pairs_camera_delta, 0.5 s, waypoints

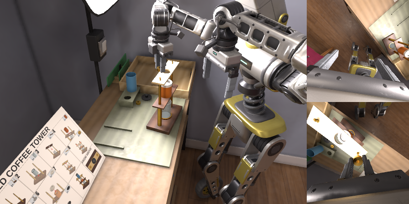R 29 -143 1040, 1 80 60, 52 51 -68, 26. L 194 -56 765, 1 80 60, -37 -56 74, 110. Base. Camera 1664, -1 -80 -60

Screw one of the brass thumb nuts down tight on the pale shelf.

R: position x=+0 y=+23 z=+18 grip=-26 | L: position x=+0 y=+0 z=+0 | base forward=+0 left=+0 turn_left=+0.0
